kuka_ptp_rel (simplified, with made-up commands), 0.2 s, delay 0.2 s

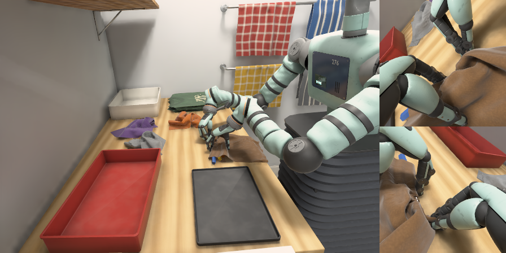R joints 31 24 -12 99 79 -91 28, 504 -121 795, -20 30 -93, 84 55 0, 0, tips 12 36 105, 19 44 106, 3 39 104. L joints 59 18 -64 100 50 -107 111, 472 -51 794, 0 -5 -100, -100 8 -1, 58, tips 13 -4 107, 17 -73 108, 3 -76 105. Torso joints 210. Base. Camera 619 715 1258, -4 -90 -43, -100 6 -5

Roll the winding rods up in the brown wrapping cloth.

R: PTP_REL {A1 -0.28, A2 0.56, A3 0.38, A4 0.08, A5 0.65, A6 -0.03, A7 -0.39}
R: SET_index({index_x 0.3, index_y -0.1, index_z -1.0})
R: SET_middle({middle_x -0.3, middle_y 0.3, middle_z 1.3})
L: GRIP(44.6)
